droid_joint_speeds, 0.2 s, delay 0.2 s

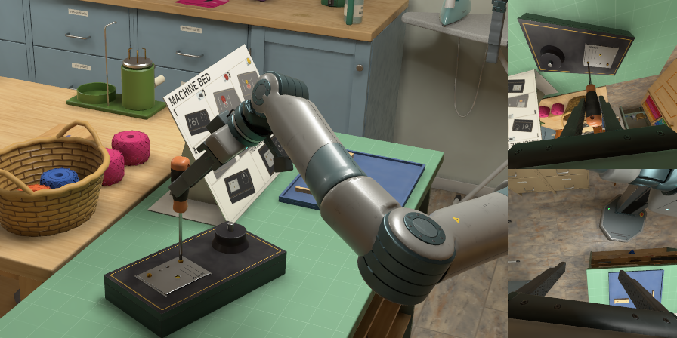R joints 150 62 -106 121 -46 108 -118, 363 -338 295, 0 0 -100, 0 100 0, 128. L joints 136 81 -114 112 -100 73 -143, 609 535 213, 67 7 -74, -10 100 0, 33. Torso joints 600. Base. Camera -193 1541 843, 50 -76 -42, -83 -56 3

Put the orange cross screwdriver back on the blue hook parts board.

[0.01, 0.01, 0.00, 0.01, 0.00, 0.00, 0.00, 0.00, 0.03, -0.11, 0.07, -0.08, 0.06, 0.14, 0.08, 1.00, 0.000, 0.000, 0.000, 0.00]
